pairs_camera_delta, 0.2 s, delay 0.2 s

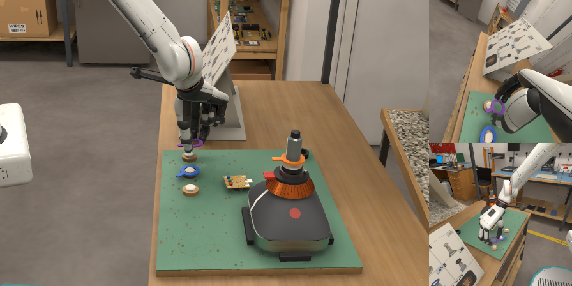R -53 -8 1395, -3 89 46, 36 -42 83, 37, tips 21 36 176, 34 94 178, 9 95 177, -14 58 81, -31 58 74. Base. Camera 720, 3 -89 -46

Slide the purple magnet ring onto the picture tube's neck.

position x=+45 y=-30 z=-80 rotation rx=+0.1 ry=+4.1 rz=+2.4 grip=-15 thumb thumb_x=+4 thumb_y=+33 thumb_z=-10 index index_x=-3 index_y=-18 index_z=-6 middle middle_x=+0 middle_y=-14 middle_z=-5 ring ring_x=+0 ring_y=+2 ring_z=-2 little little_x=+0 little_y=+1 little_z=-1 | base forward=+0 left=+0 turn_left=+0.0
